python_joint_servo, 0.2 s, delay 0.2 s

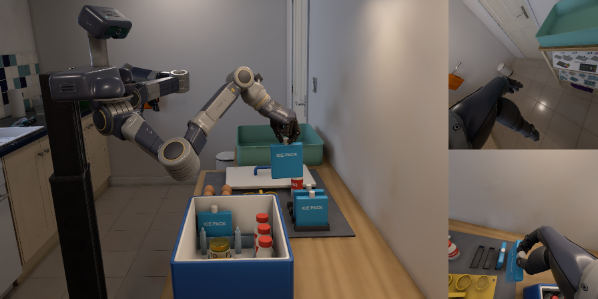R joints 47 75 -51 89 46 -92 54, 603 -292 309, 16 23 -96, 88 -47 4, 9, tips 14 34 124, 24 56 126, 6 60 125, -10 42 56, -22 42 51. L joints 42 98 80 99 -62 -102 -91, 162 628 273, 0 0 -100, -71 -71 0, 96, tips 15 12 123, 21 -106 124, 4 -106 125, -13 -107 122, -28 -104 102. Torso joints 640. Base. Camera 236 -1447 612, 14 95 -27, 99 -16 -4
right.servo_j([0.825, 1.316, -0.886, 1.546, 0.805, -1.597, 0.944])
right.gripper.move(0.009)
right.move_thumb(0.014, 0.034, 0.124)
right.move_index(0.024, 0.056, 0.126)
right.move_middle(0.006, 0.060, 0.125)
right.move_ring(-0.010, 0.042, 0.056)
right.move_little(-0.022, 0.042, 0.051)
left.servo_j([0.729, 1.712, 1.394, 1.733, -1.086, -1.772, -1.581])
left.gripper.move(0.096)
left.move_thumb(0.015, 0.012, 0.123)
left.move_index(0.021, -0.106, 0.124)
left.move_middle(0.004, -0.106, 0.125)
left.move_ring(-0.013, -0.107, 0.122)
left.move_little(-0.028, -0.104, 0.102)
torso.move(0.640)
base.move(0.000, 0.000, 0.000)

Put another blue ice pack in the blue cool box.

right.servo_j([1.083, 1.261, -0.772, 1.757, 0.920, -1.716, 0.832])
right.gripper.move(0.000)
right.move_thumb(0.017, 0.052, 0.118)
right.move_index(0.022, 0.046, 0.122)
right.move_middle(0.006, 0.051, 0.122)
right.move_little(-0.021, 0.042, 0.051)
left.servo_j([0.728, 1.711, 1.395, 1.733, -1.085, -1.771, -1.581])
